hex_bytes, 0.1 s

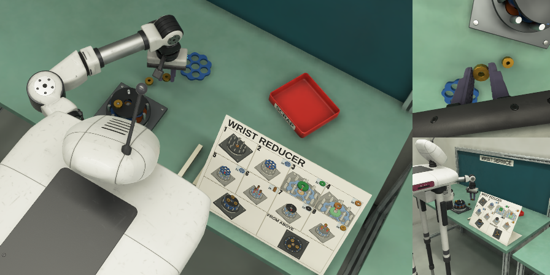R 9 1702 1125, 0 100 0, -100 0 6, 24. Base. Camera 1791, 7 88 48, 100 -7 0

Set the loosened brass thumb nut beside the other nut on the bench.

7EA7F48D77FB809A60FF9800800800
